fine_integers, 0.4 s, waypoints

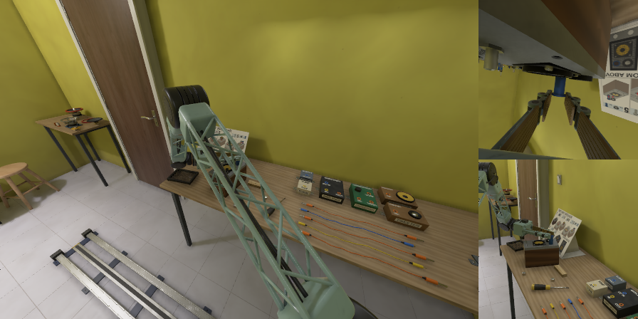R 851 -148 203, -15 -98 -9, 99 -15 1, 36. Base. Head -24 32. Camera 62 174 722, 77 -34 -54, -40 -92 0
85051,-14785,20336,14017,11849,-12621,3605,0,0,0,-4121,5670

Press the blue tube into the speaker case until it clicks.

85051,-14785,18536,14028,11859,-12613,3158,-6,-2,3,-4117,5675
